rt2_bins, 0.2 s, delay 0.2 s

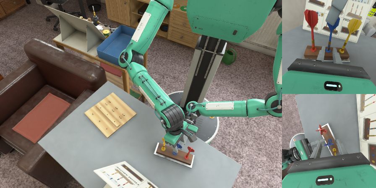R 600 -2 155, 5 29 -95, 97 -25 -2, 51. L 561 -2 63, 96 -9 -26, -10 -100 0, 26. Base. Camera 992 -23 1012, -55 -23 -80, -39 92 0

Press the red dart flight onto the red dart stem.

0 128 127 128 128 128 128 137 128 128 128 128 128 128 196 128 128 128
